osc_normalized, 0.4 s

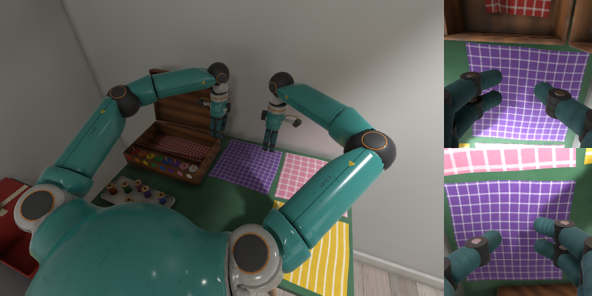R 551 -237 935, 0 1 -100, -99 15 0, 31, tips 0 -25 146, 12 23 147, -12 23 147. L 579 -40 939, 0 0 -100, 99 -15 0, 30, tips 0 24 145, 12 -23 147, -12 -23 147. Base. Camera -78 -223 1479, 71 19 -68, 24 -97 -3

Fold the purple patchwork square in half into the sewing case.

[0.039, -0.073, -0.018, 0.004, 0.008, 0.002, 0.52, 0.000, 0.000, 0.000, 0.000, 0.000, 0.000, 0.000, 0.000, 0.000, 0.036, -0.073, -0.011, 0.003, 0.021, 0.001, 0.52, 0.000, 0.000, 0.000, 0.000, 0.000, 0.000, 0.000, 0.000, 0.000, 0.000, 0.000, 0.000]
